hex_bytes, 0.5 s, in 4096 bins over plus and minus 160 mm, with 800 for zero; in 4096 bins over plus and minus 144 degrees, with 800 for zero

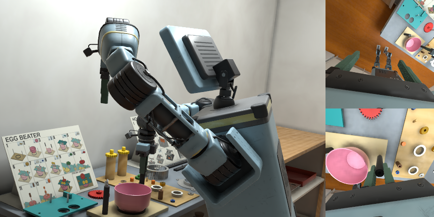R -30 573 1887, -1 100 0, 26 1 97, 21. L -140 212 1436, 0 100 0, 26 0 97, 110. Base. Camera 1544, 1 16 99, 100 -9 0

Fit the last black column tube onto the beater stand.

7FA8009B7800800800FFF800800800800800800000800800800
